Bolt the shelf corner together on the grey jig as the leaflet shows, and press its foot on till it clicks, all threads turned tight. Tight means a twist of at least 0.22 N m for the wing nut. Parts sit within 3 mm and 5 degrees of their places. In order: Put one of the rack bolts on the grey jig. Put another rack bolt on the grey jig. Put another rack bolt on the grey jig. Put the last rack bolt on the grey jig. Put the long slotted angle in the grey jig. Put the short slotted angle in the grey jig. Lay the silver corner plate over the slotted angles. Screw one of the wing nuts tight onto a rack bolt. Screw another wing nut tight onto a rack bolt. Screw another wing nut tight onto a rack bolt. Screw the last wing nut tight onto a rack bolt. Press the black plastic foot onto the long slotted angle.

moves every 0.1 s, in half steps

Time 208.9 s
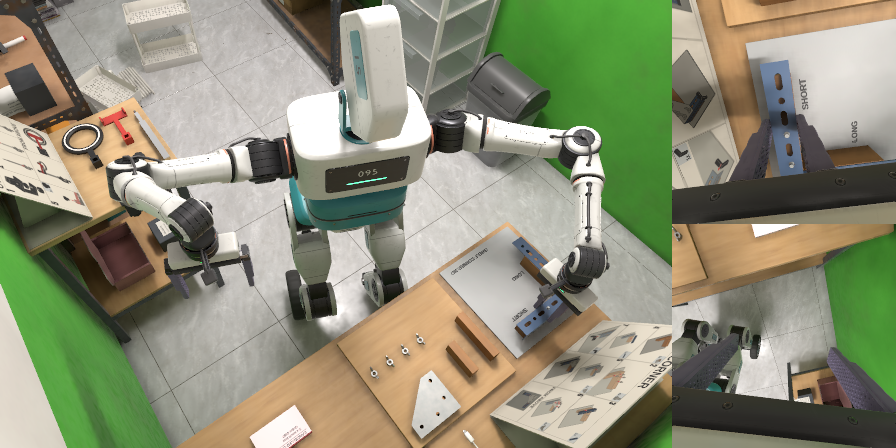C558 R442753373500600500402500479128e394719421 L640810383500600500442500582036e651735457

L500508500
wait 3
L498502500500500500515
hold
hold
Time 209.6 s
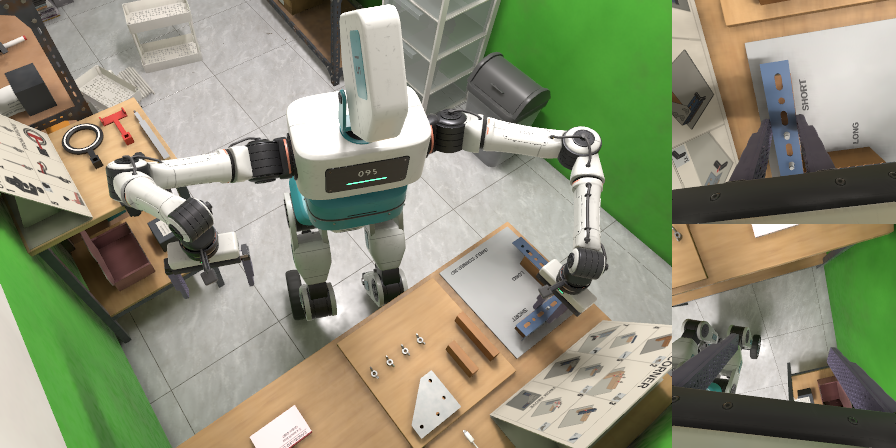C558 R442753373500600500402500479128e394719421 L639810383500600500442500582036e651735457

hold
hold
hold
L502494500
L502488500
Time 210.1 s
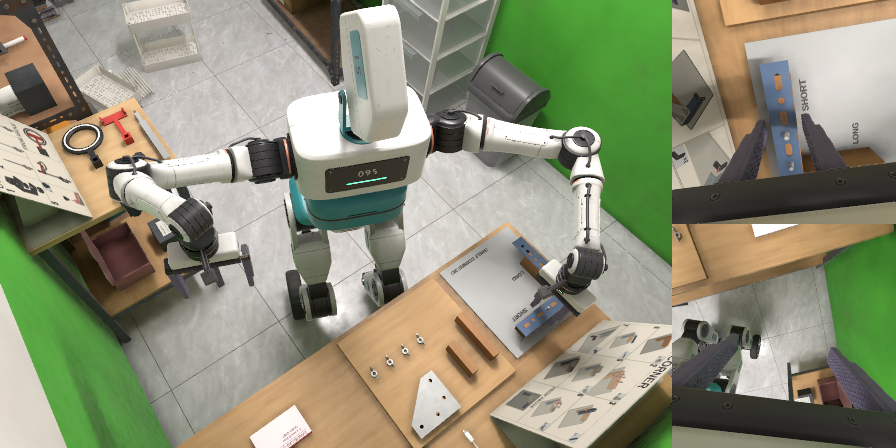C558 R442753373500600500402500479128e394719421 L640810383500600500442500582051e651735457

L496476498
L490464494
L478460484500500500540
L460466472500500500540
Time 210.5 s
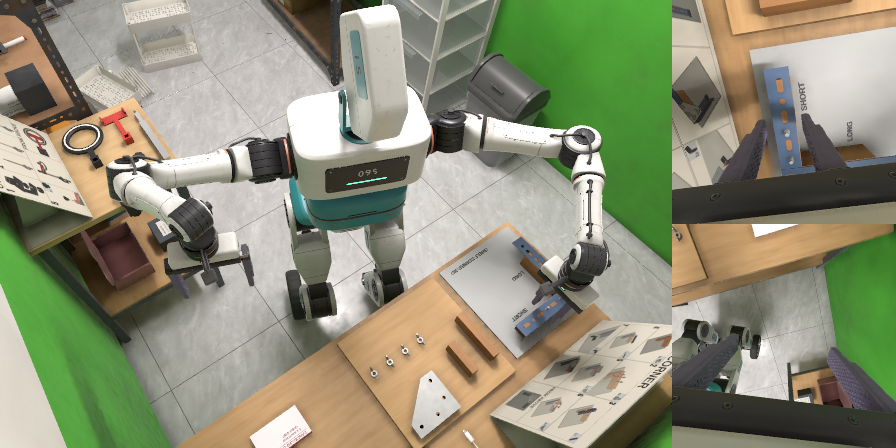C558 R442753373500600500402500479128e394719421 L637803382500600500442500582051e650733456

L440478458500500500540e476476448
L424490448500500500540
L416498442500500500540
L412502440500500500540
